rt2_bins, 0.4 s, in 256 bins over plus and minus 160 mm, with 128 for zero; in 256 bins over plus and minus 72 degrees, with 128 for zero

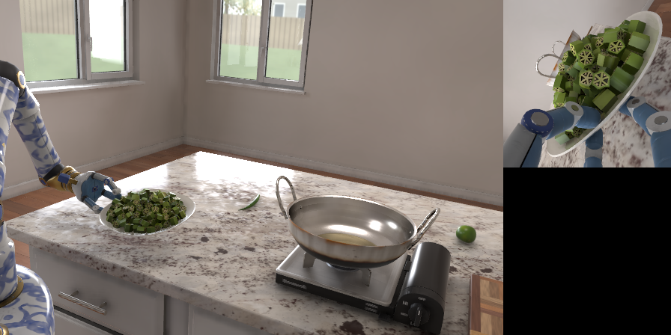R 298 -282 107, -73 -68 -5, 4 3 -100, 34, tips 0 5 137, 20 30 152, -25 24 152. Camera -829 -222 535, 90 -33 -28, -32 -94 7

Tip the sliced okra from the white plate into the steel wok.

0 128 128 128 128 128 128 221 128 128 128 128 128 128 128 128 128
